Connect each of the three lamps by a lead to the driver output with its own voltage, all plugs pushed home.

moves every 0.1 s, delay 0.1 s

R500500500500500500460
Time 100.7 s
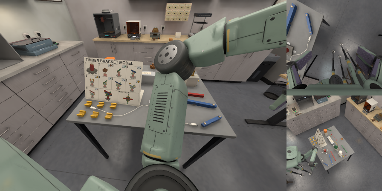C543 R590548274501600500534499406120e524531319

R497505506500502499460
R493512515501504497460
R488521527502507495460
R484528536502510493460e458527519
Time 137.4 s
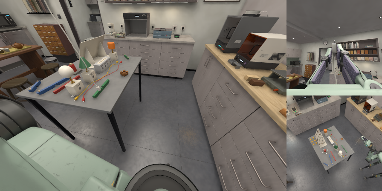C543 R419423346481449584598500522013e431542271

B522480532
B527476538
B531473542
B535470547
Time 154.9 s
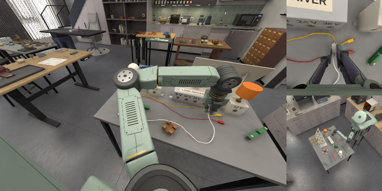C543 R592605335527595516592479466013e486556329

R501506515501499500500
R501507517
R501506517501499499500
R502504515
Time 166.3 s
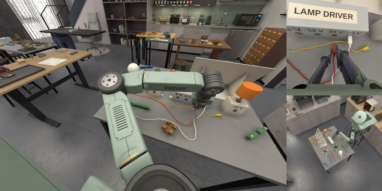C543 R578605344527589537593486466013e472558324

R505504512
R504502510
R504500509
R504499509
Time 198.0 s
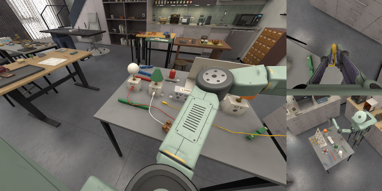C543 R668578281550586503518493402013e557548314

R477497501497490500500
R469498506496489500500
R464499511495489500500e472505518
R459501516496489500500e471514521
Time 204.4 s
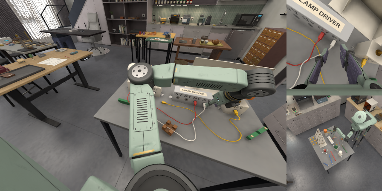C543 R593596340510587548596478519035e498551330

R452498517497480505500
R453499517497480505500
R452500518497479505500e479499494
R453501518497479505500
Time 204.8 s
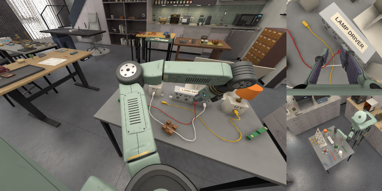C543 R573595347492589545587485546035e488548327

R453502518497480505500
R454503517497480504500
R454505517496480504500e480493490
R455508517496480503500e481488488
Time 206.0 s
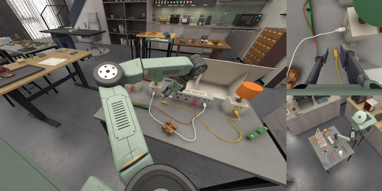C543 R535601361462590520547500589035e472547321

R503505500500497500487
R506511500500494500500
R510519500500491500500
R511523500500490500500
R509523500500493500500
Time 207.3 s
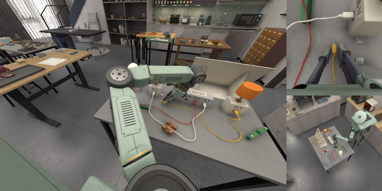C543 R539615361459590514533500594021e478553326

hold
hold
hold
hold
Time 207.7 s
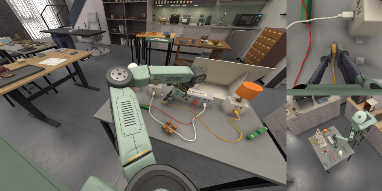C543 R539615361459590514533500594013e478553326

hold
R500496500
R500490500500501500500
R500484500500505499500
R501480499501509499500
R503481497501514500500
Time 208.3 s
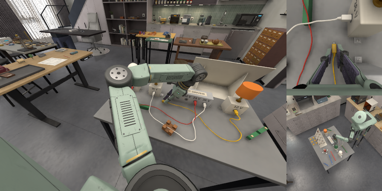C543 R539611361460590515535500594013e478551325

R505483496501518500500
R507486495501520500500
R508488493501520499500
R510490491500520499500
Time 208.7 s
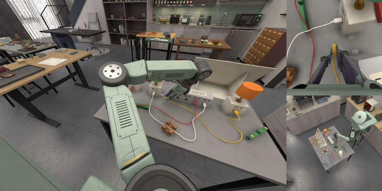C543 R541604360465590526556498583013e475547322

R510491491500520499500
R512493490501521499500e492502497
R512494490501521499500e492504498
R513496489500520499500
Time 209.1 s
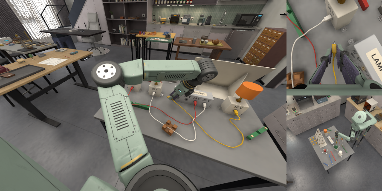C543 R545600356475590536578497563013e471546320

R513496489500520499500
R514498489500521499500
R513499490500521499500
R514500490500520499500
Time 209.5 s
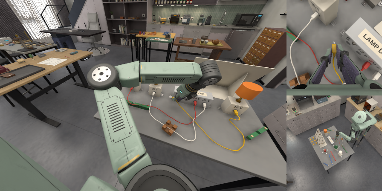C543 R551599352487590542593496538013e468548319

R514500490500520499500
R515501490500520498500
R515503491500521498500
R515504492500520498500
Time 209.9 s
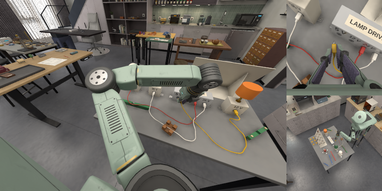C543 R557599348501590543599494510013e466551319

R515506493500521499500
R513508497500520499500
R511509500500519499500
R508507502500514499500
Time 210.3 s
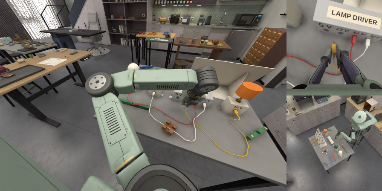C543 R563601345515590541598492481013e464557320

R505505502500509499500
R502503501
hold
R500500500500500500500
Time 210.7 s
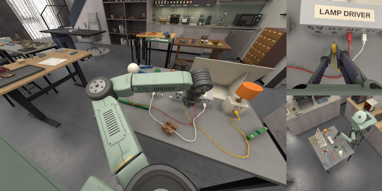C543 R565604346522590538594491467013e462561320

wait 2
R501501503
R502503506
R504506510
R506507513501501500500
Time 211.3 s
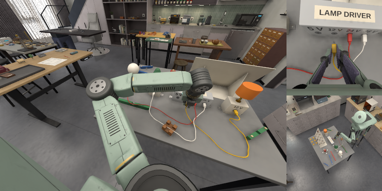C543 R565604347522590538594491467013e462561320

R506506514
R506504512501500499500
R504502511
R503501510
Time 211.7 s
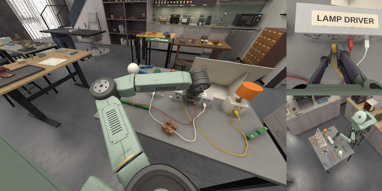C543 R568607352522589539594491466013e464563322

R503500510
R504500511
R504500510
R503500509
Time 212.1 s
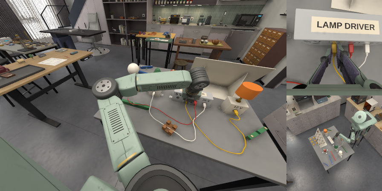C543 R569607355522590538594491466013e466563323

hold
hold
R503500506
R502500505
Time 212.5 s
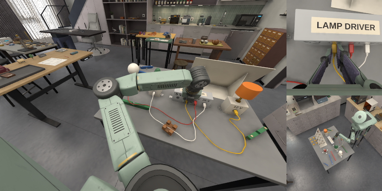C542 R569607356522590537594492466013e467563323

R501500503
R501500501502500499511
R501500501
hold
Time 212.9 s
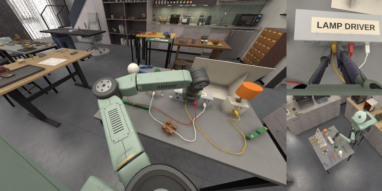C543 R569607355522589539594491466015e466563323

hold
hold
hold
R499496497500500500511
R497490493
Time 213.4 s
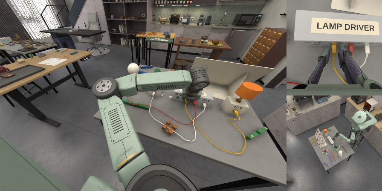C543 R569607356523589539594491466024e466563323

R493480485
R489473476500500501500
R486467466501500501500e490483489
R485465459501500502500e490480488
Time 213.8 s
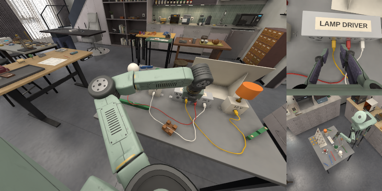C543 R566600350522589540594491466035e464559321

R484466456e491480487
R485469458500500502500e493482489
R488477467e495485490
R492484477500500501500e497488493
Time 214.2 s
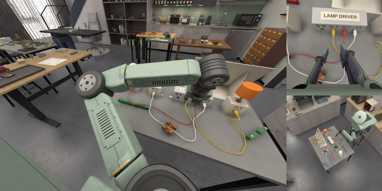C543 R560586333521589541594494466035e460551316

R496493489e499495497
hold
hold
R500500500
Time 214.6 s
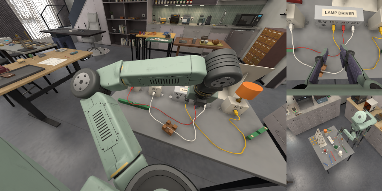C543 R558582327520589541594494466035e459549314

hold
hold
hold
hold
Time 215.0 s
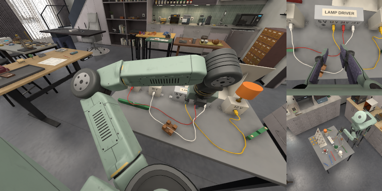C543 R558582327520589541594494466035e459549314

hold
hold
hold
hold
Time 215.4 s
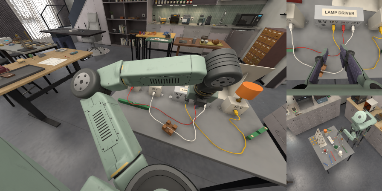C543 R558582327520589541594494466035e459549314

done
